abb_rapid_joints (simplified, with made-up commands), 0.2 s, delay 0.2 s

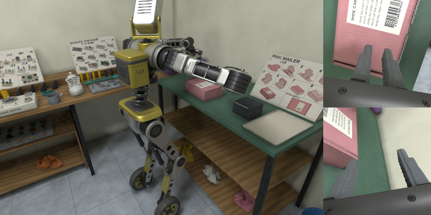R joints 60 81 -89 118 28 15 -31, 446 -197 179, 61 76 -20, 37 -6 93, 60. L joints 80 32 -80 106 77 -82 -27, 449 50 157, 18 -21 -96, -97 15 -21, 17. Torso joints 417. Base. Camera -533 -935 642, 49 72 -48, 81 -59 -6
T_ROB_R: MoveAbsJ [60.2,81.4,-89.2,118.3,28.3,15.2,-31.1], v10, fine, tool0;
T_ROB_R: g_MoveTo 60.4;
T_ROB_L: MoveAbsJ [79.7,31.6,-80.1,105.8,76.6,-82.0,-27.1], v10, fine, tool0;
T_ROB_L: g_MoveTo 17.0;
Set_torso [416.8];
Set_base [0.0,0.0,0.0];

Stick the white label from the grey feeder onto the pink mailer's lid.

T_ROB_R: MoveAbsJ [60.1,81.3,-89.2,118.0,28.1,15.4,-30.8], v10, fine, tool0;
T_ROB_L: MoveAbsJ [82.3,48.0,-76.6,106.8,85.0,-83.1,-42.3], v400, fine, tool0;
T_ROB_L: g_MoveTo 60.0;
